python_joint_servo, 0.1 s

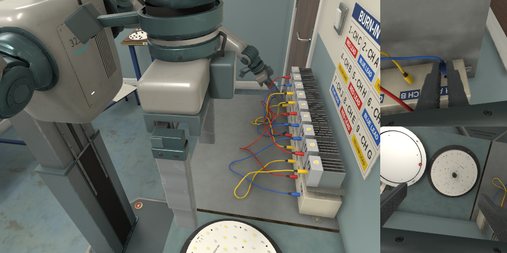R joints -22 132 31 121 -55 73 -135, 463 -330 474, 0 0 -100, 0 100 0, 128. L joints 52 67 -84 84 54 -26 36, 668 555 48, 60 -2 -80, 2 100 -1, 11. Torso joints 832. Base. Camera 522 -538 720, -22 75 -62, 97 21 -9
right.servo_j([-0.388, 2.310, 0.544, 2.111, -0.956, 1.270, -2.352])
right.gripper.move(0.128)
left.servo_j([0.913, 1.177, -1.462, 1.464, 0.939, -0.458, 0.632])
left.gripper.move(0.011)
torso.move(0.832)
base.move(0.000, 0.000, 0.000)

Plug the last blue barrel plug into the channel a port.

left.servo_j([0.923, 1.176, -1.477, 1.461, 0.937, -0.453, 0.637])
left.gripper.move(0.000)
